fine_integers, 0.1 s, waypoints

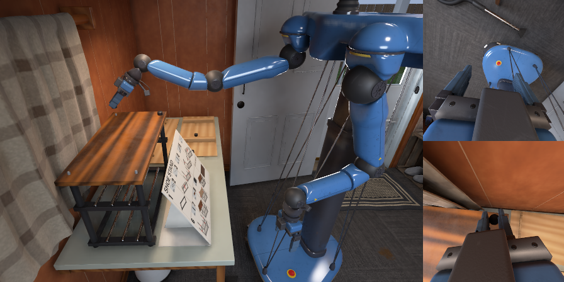R 887 -259 1164, 68 6 -73, 9 -100 0, 23. L 232 231 713, 0 0 -100, 10 -100 0, 94. Base. Camera 651 804 1549, -17 -85 -50, -98 19 -1
88666,-25868,116426,-28934,-1271,-11329,2271,23185,23123,71251,-31375,-1544,48,9400,0,0,0

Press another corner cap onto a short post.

88519,-25937,116045,-28958,-1364,-11380,0,23191,23104,71317,-31363,-1569,132,9400,45,27,-1
